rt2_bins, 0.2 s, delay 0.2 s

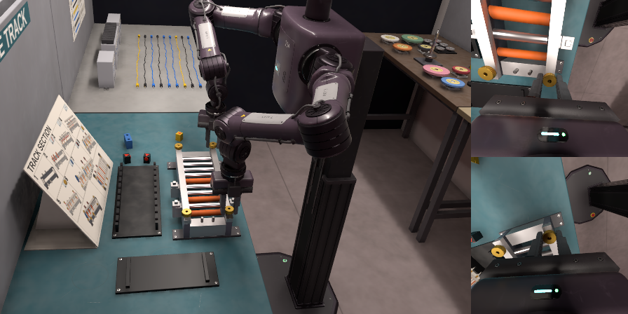R 318 -89 91, 0 1 -100, -97 23 0, 26. L 317 272 90, 0 0 -100, -100 -2 0, 26. Base. Camera 533 1241 898, -19 -82 -53, -98 17 8

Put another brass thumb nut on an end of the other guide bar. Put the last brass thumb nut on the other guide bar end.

0 128 128 128 128 129 88 160 128 128 128 128 128 88 160 128 128 128
